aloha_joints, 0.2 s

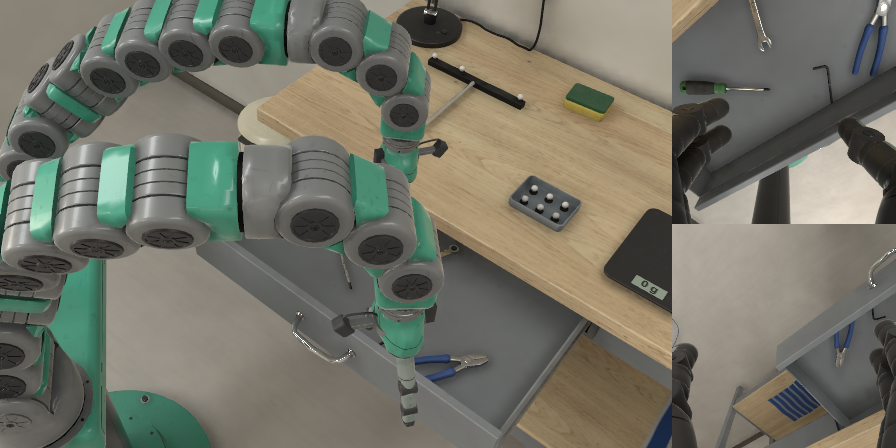R joints 1 8 11 16 -19 30 -102, 585 -367 365, 0 0 -100, -4 100 0, 126, tips 0 -75 146, 12 74 147, -12 74 147. L joints -10 15 -6 10 8 31 111, 685 -10 289, -1 1 -100, 2 -100 -1, 81, tips 0 50 146, 12 -48 147, -12 -48 147. Camera 395 -847 1236, 14 64 -75, 98 -20 2
[-0.177, 0.268, -0.110, 0.182, 0.146, 0.536, 1.931, 0.64, 0.000, 0.050, 0.146, 0.012, -0.048, 0.147, -0.012, -0.048, 0.147, 0.016, 0.135, 0.186, 0.288, -0.339, 0.520, -1.773, 1.00, 0.000, -0.075, 0.146, 0.012, 0.074, 0.147, -0.012, 0.074, 0.147]

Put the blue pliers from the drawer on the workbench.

[-0.200, 0.310, -0.124, 0.130, 0.147, 0.559, 2.007, 0.65, 0.000, 0.050, 0.146, 0.012, -0.049, 0.147, -0.012, -0.049, 0.147, 0.015, 0.135, 0.185, 0.288, -0.339, 0.520, -1.772, 1.00, 0.000, -0.075, 0.146, 0.012, 0.074, 0.147, -0.012, 0.074, 0.147]
